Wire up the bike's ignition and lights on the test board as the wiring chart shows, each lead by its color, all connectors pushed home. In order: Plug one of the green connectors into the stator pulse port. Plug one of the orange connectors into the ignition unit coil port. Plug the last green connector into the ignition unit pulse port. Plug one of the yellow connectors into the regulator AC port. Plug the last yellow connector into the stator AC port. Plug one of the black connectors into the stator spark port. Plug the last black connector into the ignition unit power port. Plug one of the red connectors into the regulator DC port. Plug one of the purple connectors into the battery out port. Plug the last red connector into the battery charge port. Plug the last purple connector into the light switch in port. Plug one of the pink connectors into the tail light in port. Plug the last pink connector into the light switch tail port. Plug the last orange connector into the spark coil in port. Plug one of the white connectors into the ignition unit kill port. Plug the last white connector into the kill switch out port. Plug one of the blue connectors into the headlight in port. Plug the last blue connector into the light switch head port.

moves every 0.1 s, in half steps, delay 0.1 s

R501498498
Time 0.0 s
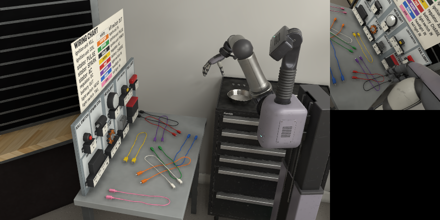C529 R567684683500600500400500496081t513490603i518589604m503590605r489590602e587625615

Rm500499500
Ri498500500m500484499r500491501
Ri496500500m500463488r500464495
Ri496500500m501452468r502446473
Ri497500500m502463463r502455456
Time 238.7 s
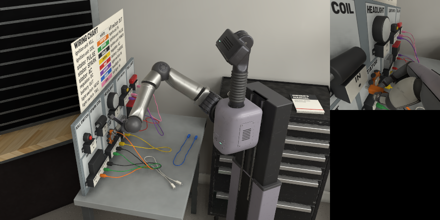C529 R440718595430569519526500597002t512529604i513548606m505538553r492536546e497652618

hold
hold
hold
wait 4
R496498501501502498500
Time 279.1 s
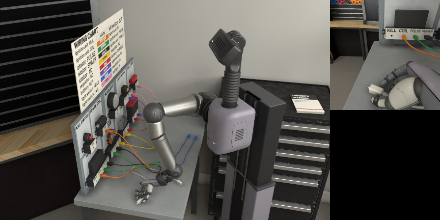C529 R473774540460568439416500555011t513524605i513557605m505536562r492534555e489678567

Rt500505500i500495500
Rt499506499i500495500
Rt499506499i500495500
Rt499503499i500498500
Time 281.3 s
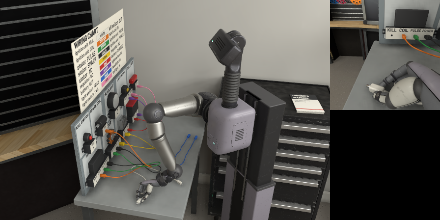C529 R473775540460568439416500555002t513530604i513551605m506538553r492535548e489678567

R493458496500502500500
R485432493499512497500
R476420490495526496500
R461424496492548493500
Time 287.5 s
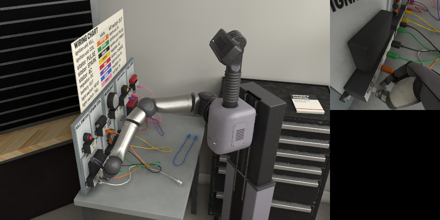C529 R424763557438578496531530590000t511534602i513553605m506538553r492536547e480682586

R492502499t503515494i503481493
R497502501t500499500i500499500
R501504503t500499500i500502500
R506500502t500497500i500502500
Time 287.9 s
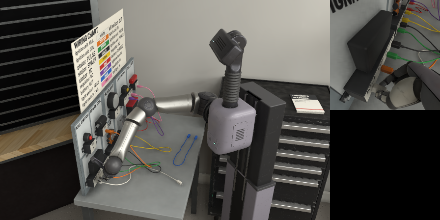C529 R424763557437578496531530590000t510533603i512554606m506538553r492536547e480682586

R516484501t501497500i500503500
R528464498501496503500t501489501i500507500m500499502r500499502
R539448489504480508500t502487501i500505500m500500505r500499504
R546446481506460513500t502490501i500502500m500500505r500498505
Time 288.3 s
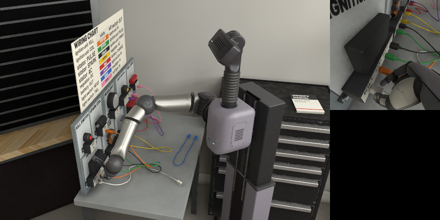C529 R426760558437577495530530591009t511526604i513559606m506537554r492535548e480679587

R547458471508436520500m500500505r500499505
R551474466507420523500m500500504r500499504
R554492463504410527500m500500502r500500503
R560504465502406526500m500500502
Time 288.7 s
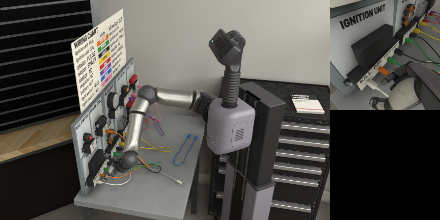C529 R433754553434571476494528596017t513519604i513560606m506537560r492533554e482669590

R568514471501404523500
R576518480500404519500
R585520490501404515500m500500501
R592522496502404513500
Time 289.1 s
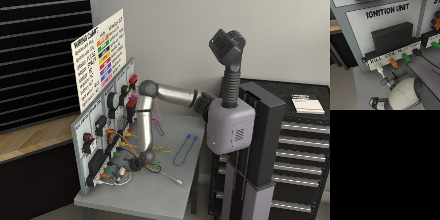C529 R444756548446563444444523580017t513519604i513560606m506537561r492534555e483663593

R598522502502406513500
R605520507505406512500
R609518514505408510500
R611516521507408511500
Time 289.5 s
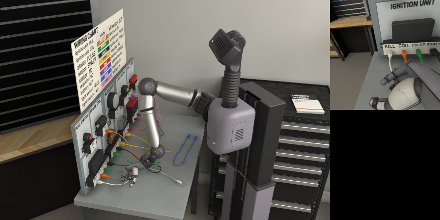C529 R460759548476562425411516542017t513519604i513560606m506537562r492534555e482664600

R612512530506410513500
R614510539505410512500
R613508547505412512500
R610506556503414511500
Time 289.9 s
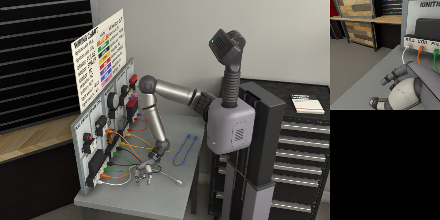C529 R478762553510564424401509495017t513519604i513560606m506537562r492534555e482664608

R607502572503416511500
R603498586503420511500e509486524
R595498589501426511500
R587500583499432508500
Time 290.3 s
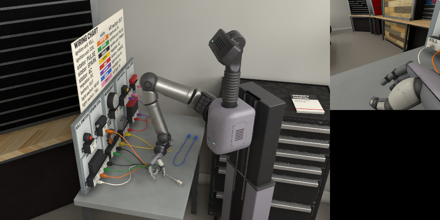C529 R496762565538567436412503452017t513519604i513560606m506537562r492534555e483663614

R575512562500442506500
R562522541499454504500
R544530519499470502500
R530530503
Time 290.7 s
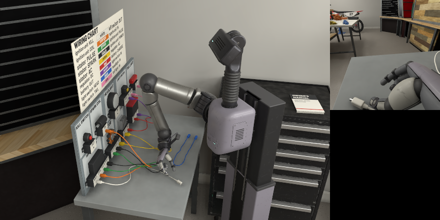C529 R508764576553568449430500428017t513519604i513560606m506537562r492534555e483664614

R518520497
hold
R503504497
hold
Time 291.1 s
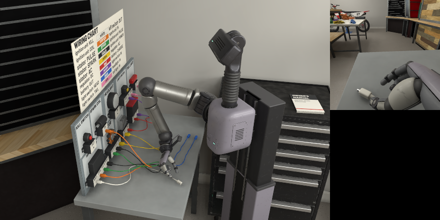C529 R511767576555568452434500425017t513519604i513560606m506537562r492534555e481669613

R501500498
hold
R503500497
R511510491
R521522481500502500500
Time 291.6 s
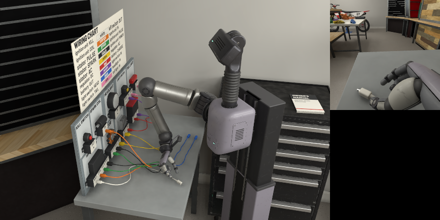C529 R511768576555568452434500425017t513519604i513560606m506537562r492534555e481669613

R525530474
R527532475
R522528478
R518520485
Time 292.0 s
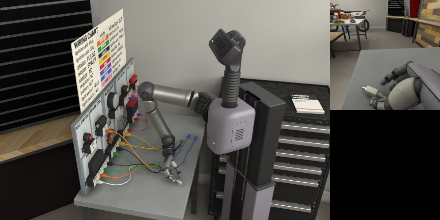C529 R515772572555568451433500426017t513519604i513560606m506537562r492534555e480675613

hold
R506504496
R503502497
hold
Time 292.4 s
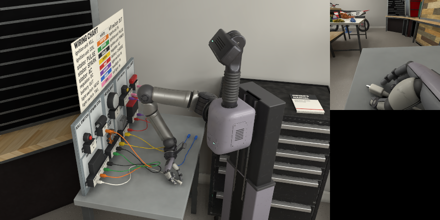C529 R516774571555568451433500426017t513519604i513560606m506537562r492534555e479678613

hold
hold
Rt500504500i500494499
Ri500493499
Rt500504500
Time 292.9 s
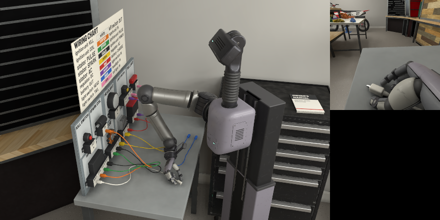C529 R516774571555568451433500426014t513520604i513557605m506537562r492534555e479679613

R501500498t500504500i500496500m499500501
Ri500497500
Rt500503500i500497500
Rt500504500i501496500
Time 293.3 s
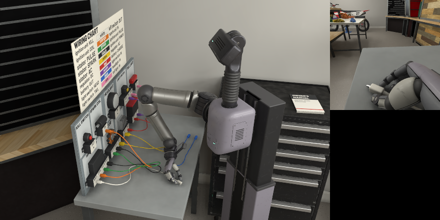C529 R516775571555568451433500426007t513524604i513552605m505537562r492534555e479679613

Rt500504500i501496500
Rt500504500i501496500
Rt500503499i500497499
Rt501510497i501490496m500500498r500500498
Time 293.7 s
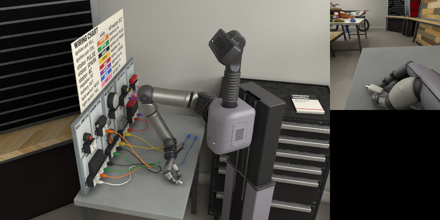C529 R516775571555568451433500426004t513527605i514550606m505537563r492534555e479679613

Rt502517493i503483492m501500497
Rt502519493i503483492r500500497
Rt501513496i501488496m500500497
Rt501507498i499493498m500500497r500500498
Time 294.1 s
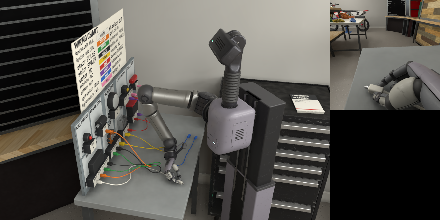C529 R516775571555568451433500426002t513528604i515548605m506537560r492534553e479679613

Rr500500498
Rm500500497r500500498
Rr500500498
hold
Rm500500498r500500498
hold
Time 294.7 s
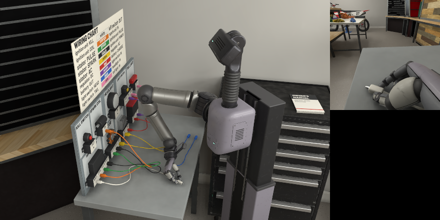C529 R516775571555568451433500426003t513528604i513549605m505537555r492534549e479679613

hold
Rm500501498r500501499
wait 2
R495482490
R486464479500504500500i501491497r500501499
R469450465497518497500
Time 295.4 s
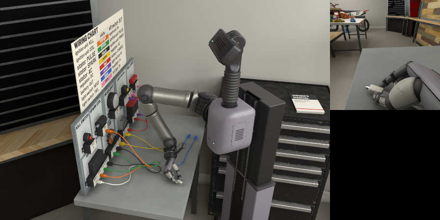C529 R516773570555568451433500426003t513528604i513549605m505538553r492535548e479678613

R453448456494534494500
R440454451488556492500
R434462449484574491500
R429468452480586491500
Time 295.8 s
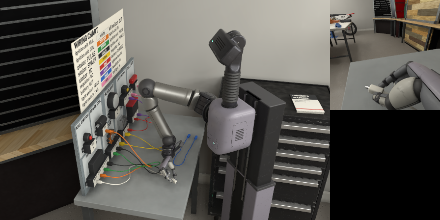C529 R508766563546564438420500440003t513528604i513549605m505538553r492536547e481672614

R429474452481590494500t502510497i502490496
R427476453482592496500t502512496i502488495
R427476453486594498500t502514495i502486494
R426474455489594501500t502516495i503485494
